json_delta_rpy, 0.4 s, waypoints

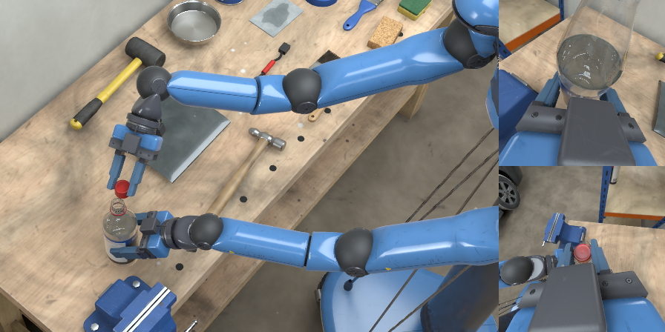R 811 -49 1158, 35 72 -60, 90 -44 1, 34. L 820 -30 971, 82 -27 -51, -31 -95 0, 73. Camera 766 841 2655, -13 -52 -84, -99 12 8

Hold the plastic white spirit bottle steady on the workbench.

{"right": {"position": {"x": 4.7, "y": 8.5, "z": -1.7}, "rotation": {"roll": 0.4, "pitch": 0.3, "yaw": 0.0}, "grip": 0.00}, "left": {"position": {"x": -0.1, "y": 0.8, "z": 0.5}, "rotation": {"roll": -0.1, "pitch": 0.0, "yaw": 0.0}, "grip": 0.71}}
